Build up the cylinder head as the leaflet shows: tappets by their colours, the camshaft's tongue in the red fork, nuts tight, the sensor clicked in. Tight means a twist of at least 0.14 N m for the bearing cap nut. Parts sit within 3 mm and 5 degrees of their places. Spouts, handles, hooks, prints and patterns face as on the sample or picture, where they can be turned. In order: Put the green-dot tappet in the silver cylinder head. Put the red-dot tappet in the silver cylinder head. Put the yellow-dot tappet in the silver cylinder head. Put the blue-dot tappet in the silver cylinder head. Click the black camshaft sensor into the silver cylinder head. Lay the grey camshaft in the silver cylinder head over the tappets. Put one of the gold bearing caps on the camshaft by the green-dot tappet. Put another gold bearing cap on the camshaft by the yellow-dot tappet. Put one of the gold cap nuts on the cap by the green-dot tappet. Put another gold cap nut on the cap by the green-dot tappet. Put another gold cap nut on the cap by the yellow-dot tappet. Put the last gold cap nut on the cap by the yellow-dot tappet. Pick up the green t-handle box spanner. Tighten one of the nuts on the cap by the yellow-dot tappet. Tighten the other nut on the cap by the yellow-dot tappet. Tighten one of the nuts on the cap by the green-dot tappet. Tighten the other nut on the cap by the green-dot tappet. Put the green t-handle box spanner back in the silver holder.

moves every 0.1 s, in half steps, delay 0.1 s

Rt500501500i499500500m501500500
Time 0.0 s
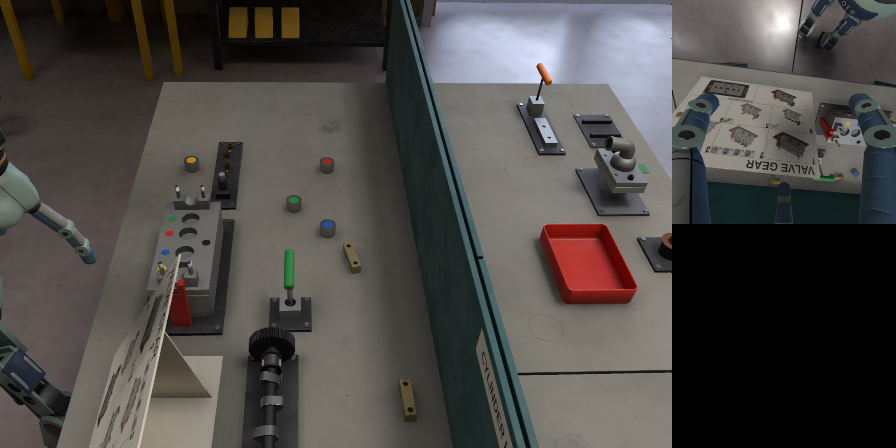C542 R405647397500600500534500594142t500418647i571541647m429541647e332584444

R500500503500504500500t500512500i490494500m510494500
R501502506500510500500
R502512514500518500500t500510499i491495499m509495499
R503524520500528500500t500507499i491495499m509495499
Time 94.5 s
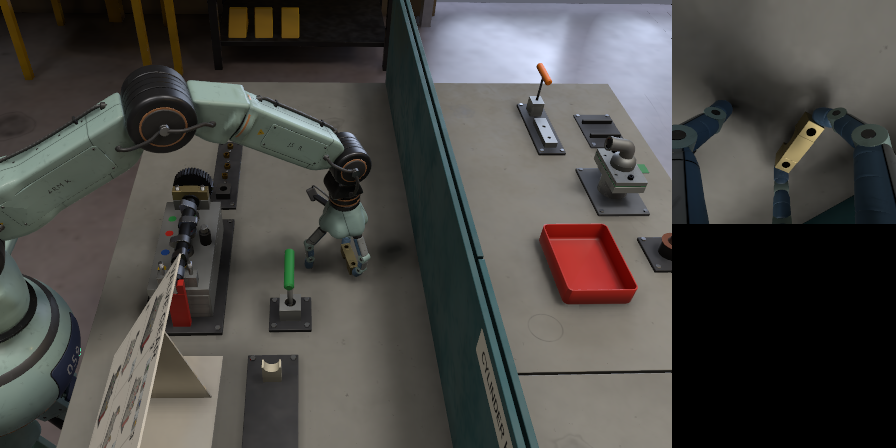C542 R511733486500600500597500526090t500429647i540519648m460519648e439630459

Rt500490498i480497497m520497497
Rt500489497i480498497m520498497
Rt500490497
hold
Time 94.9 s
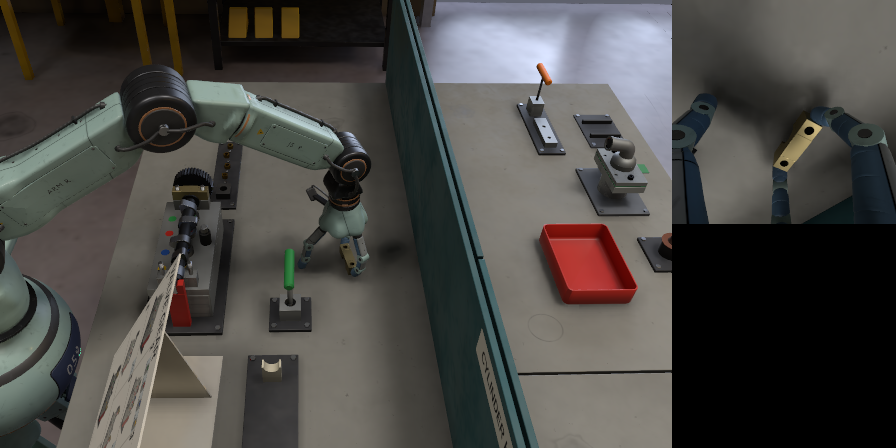C542 R511733486501600500597500526099t500415644i540517649m460517649e439630459

hold
hold
R500488500
R500470500
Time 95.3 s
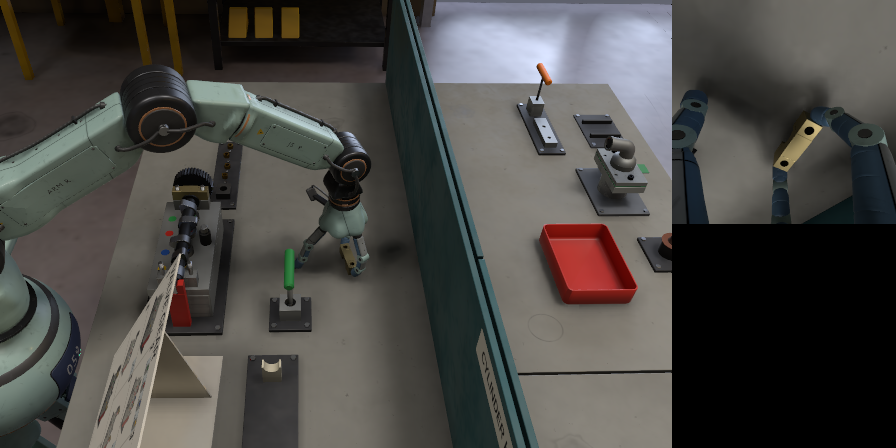C542 R511733486500600500597500526103t500409643i540517649m460517649e439630459

R497450498500502500500
R492436497500506500500
R482418491500512500500
R470406487500520500500
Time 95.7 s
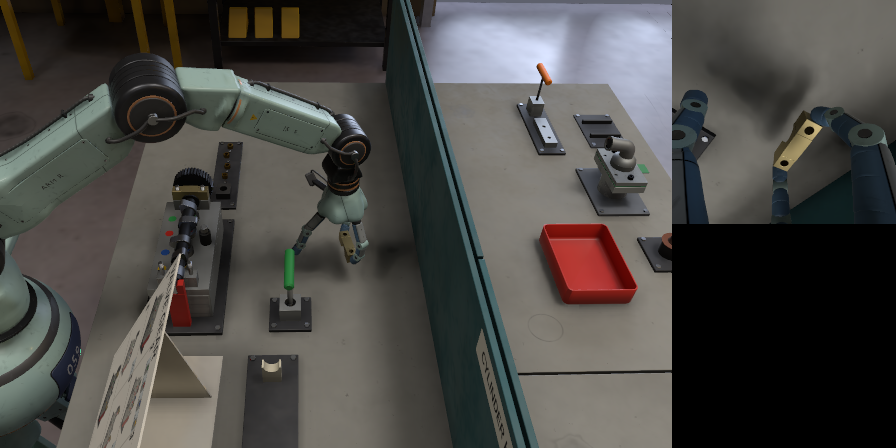C542 R510721485501600500597500523103t500409643i540517649m460517649e436625458

R454408481499532502500
R441418476500540503500
R432428471502548501500
R425440469500552500500
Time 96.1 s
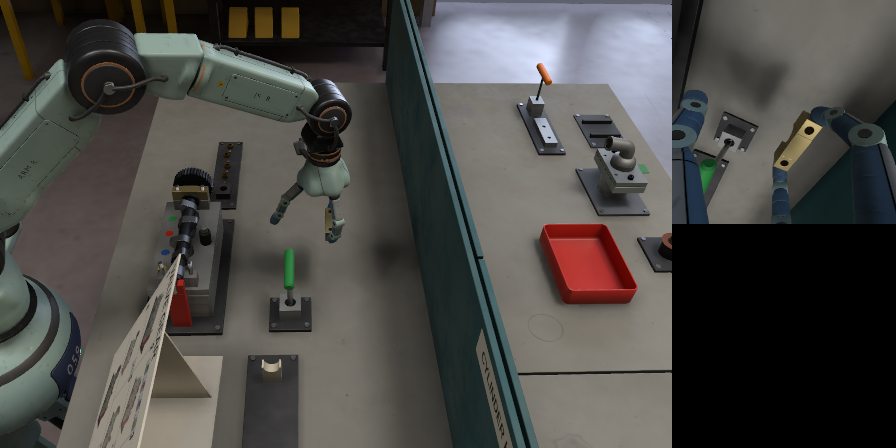C542 R499702480500600500600500498103t500409643i540517649m460517649e425610454

R421452469499554502500
R418464466499556502500
R419472465499556502500
R418478466500556503500
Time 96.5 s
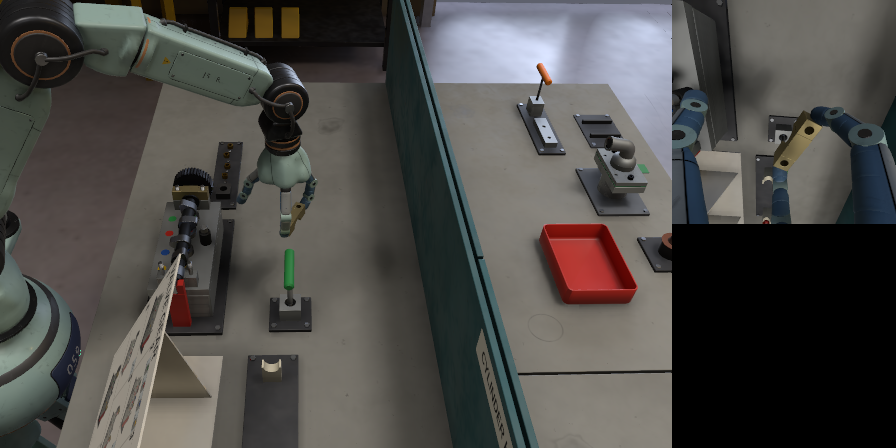C542 R481693473501600500590499457103t500409643i540517649m460517649e409596447

R416484465500558503500
R415488464500560500500
R416492465500558500500
R416498465499558502500
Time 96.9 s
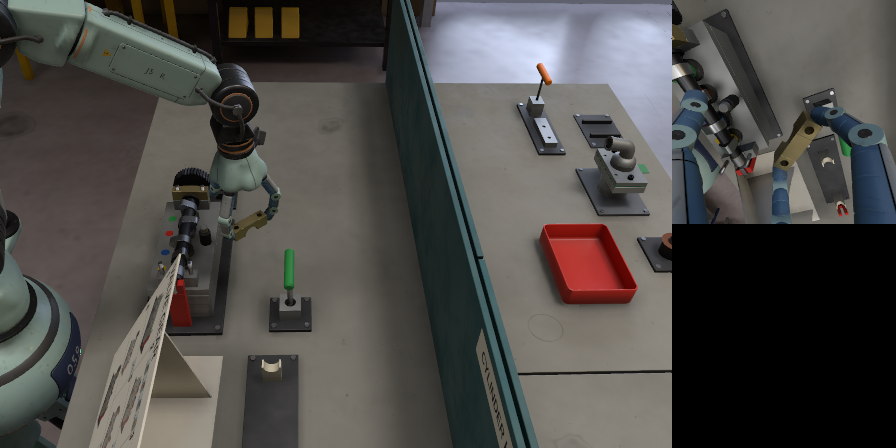C542 R463689465501600500563500422103t500409643i540517649m460517649e392588441

R418502466499556502500
R419506467499554502500
R430508470500548503500
R445510477500540503500
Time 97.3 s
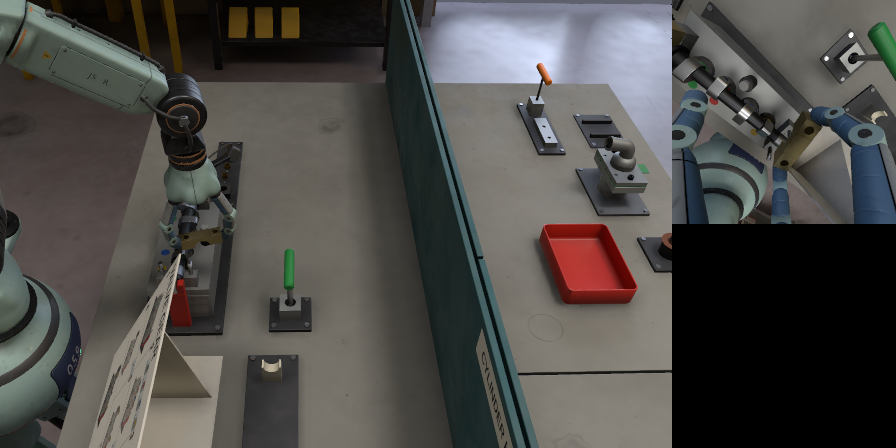C542 R445690458500600500526500403103t500409643i540517649m460517649e376583436

R459512482499530502500
R470516487500522500500
R482518494500512500500
R494518498
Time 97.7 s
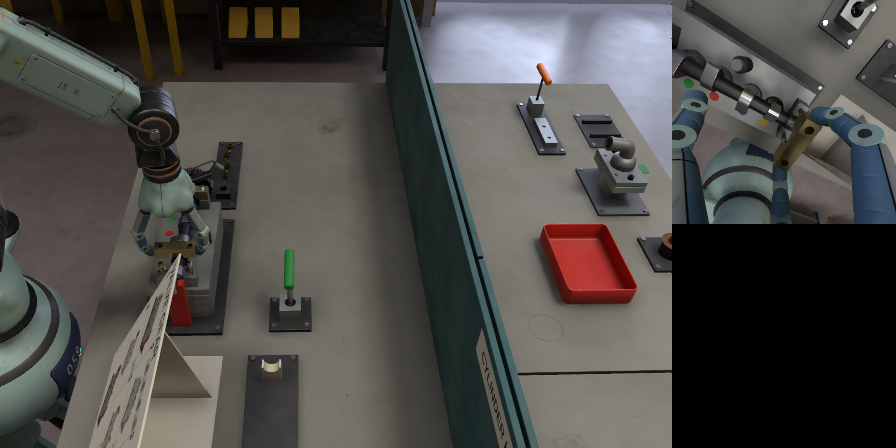C542 R437694454500600501505501400103t500409643i540517649m460517649e368582433

hold
hold
R500500500
hold
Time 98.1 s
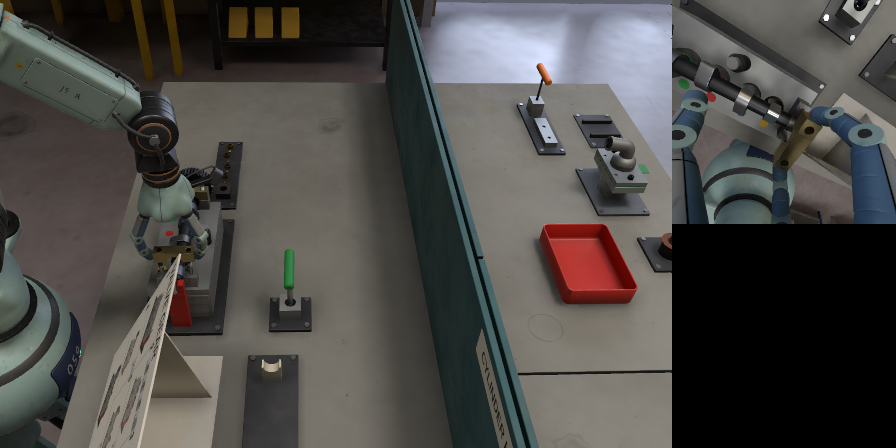C542 R437695454500600500505500400103t500409643i540517649m460517649e369582434

hold
R498504499
R497508498497502500500
R498510496
R500510497
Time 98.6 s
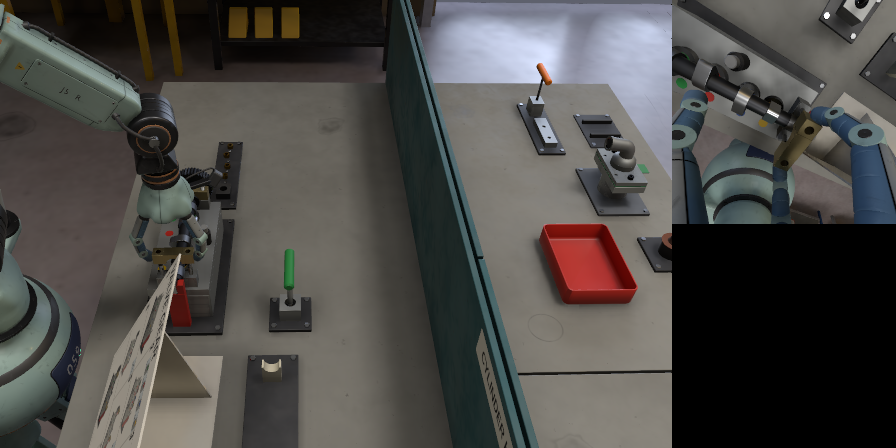C542 R436696454500600500504500400103t500409643i540517649m460517649e370582434

R500510500
R500510500
R500510500
R500510500
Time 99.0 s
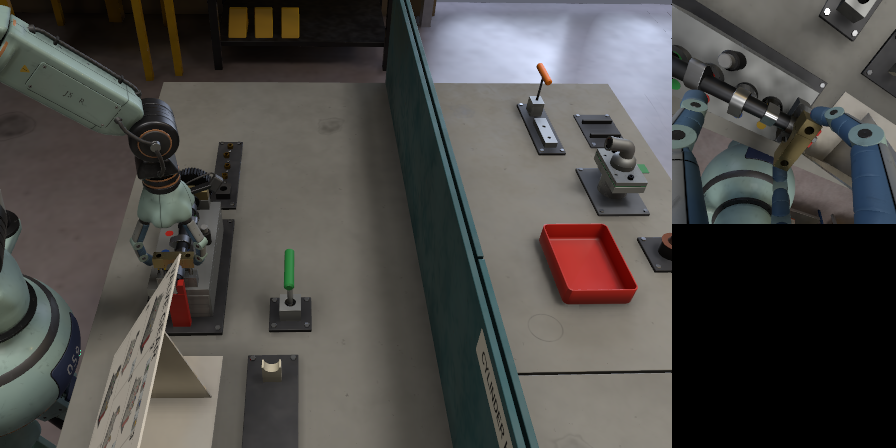C542 R436699453500600499504499400103t500409643i540517649m460517649e371583434

R500510500
R500510500
R500510500
R500510500
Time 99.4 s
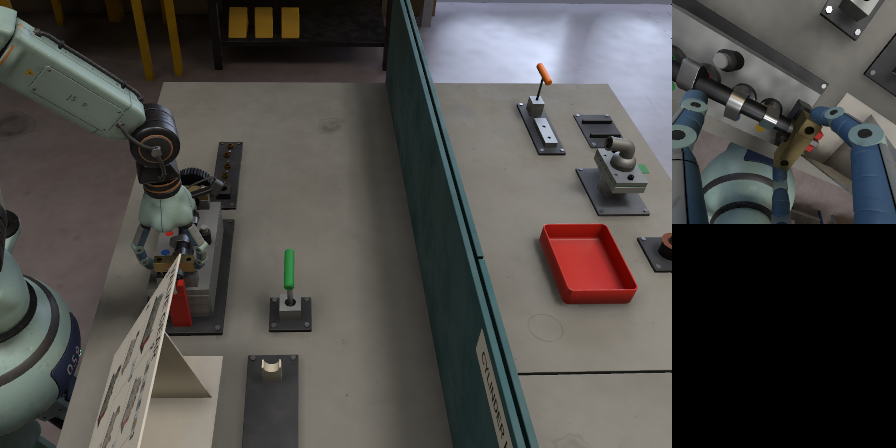C542 R436701453500600499504499400103t500409643i540517649m460517649e373583435

R500512500
R500512500
R500510500
R500508500
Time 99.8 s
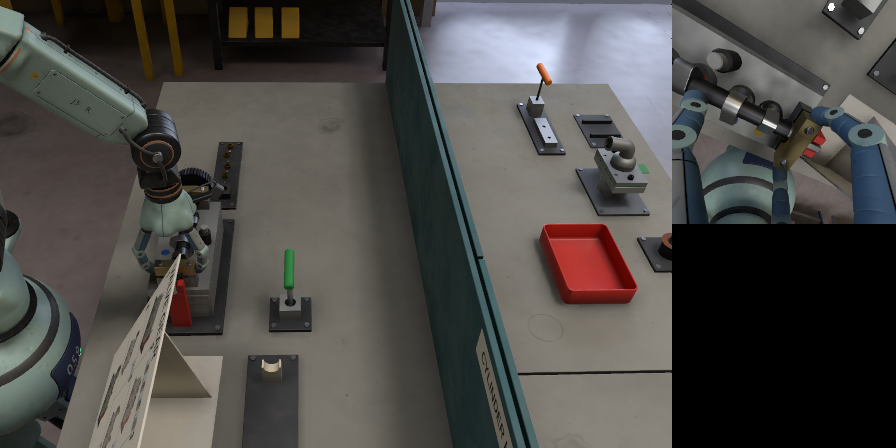C542 R436704453500600499504499400103t500409643i540517649m460517649e375583435

hold
R500502500
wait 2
Rt500491495i508505500m492505500
Rt500490495i520511499m481511499
